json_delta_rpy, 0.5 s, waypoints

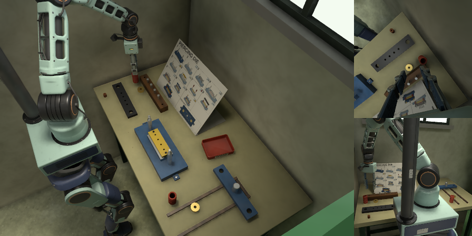R 410 286 147, -1 -1 -100, 40 91 -1, 46. Base. Camera 88 -711 1099, 30 52 -80, 88 -48 2

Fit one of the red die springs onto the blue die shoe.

{"arm": {"position": {"x": 9.5, "y": 45.4, "z": -36.6}, "rotation": {"roll": 0.6, "pitch": -0.6, "yaw": 8.5}}}
